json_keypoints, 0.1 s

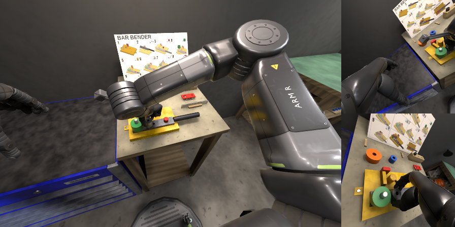R 451 -37 62, 0 1 -100, 82 -58 0, 29, tips 15 22 125, 24 66 126, 7 66 125, -10 43 56, -22 42 51. L 362 219 221, 0 -1 -100, -100 0 0, 96, tips 15 13 123, 21 -106 124, 4 -106 125, -12 -107 121, -28 -103 103. Base. Head -17 40. Camera 136 -23 434, 64 -23 -73, -29 -96 4
{"right": {"points": [450.4, -38.3, 181.7, 431.1, -23.0, 61.8, 470.8, -51.0, 61.6], "thumb": [15.0, 22.2, 124.8], "index": [24.0, 65.6, 126.1], "middle": [7.0, 66.1, 125.5], "ring": [-9.7, 43.3, 55.7], "little": [-21.9, 41.7, 50.8]}, "left": {"points": [361.9, 220.2, 341.4, 304.4, 219.2, 221.1, 420.4, 219.2, 221.6], "thumb": [14.6, 12.5, 122.7], "index": [20.9, -105.5, 124.2], "middle": [3.7, -105.8, 124.8], "ring": [-12.4, -106.8, 121.2], "little": [-27.7, -103.2, 102.9]}, "base": [0.0, 0.0, 0.000], "head": [-0.300, 0.700]}

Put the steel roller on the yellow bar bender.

{"right": {"points": [450.9, -38.7, 186.4, 430.0, -22.2, 66.5, 473.1, -52.6, 66.3], "thumb": [15.0, 19.7, 124.8], "index": [24.1, 68.1, 126.1], "middle": [7.0, 68.6, 125.4], "ring": [-9.8, 43.5, 55.6], "little": [-21.5, 41.5, 51.0]}, "left": {"points": [361.9, 220.2, 341.4, 304.4, 219.3, 221.2, 420.4, 219.3, 221.6], "thumb": [14.7, 12.6, 122.7], "index": [20.9, -105.7, 124.1], "middle": [3.7, -105.9, 124.8], "ring": [-12.4, -106.1, 121.6], "little": [-28.0, -104.4, 101.9]}, "base": [0.0, -0.2, 0.000]}
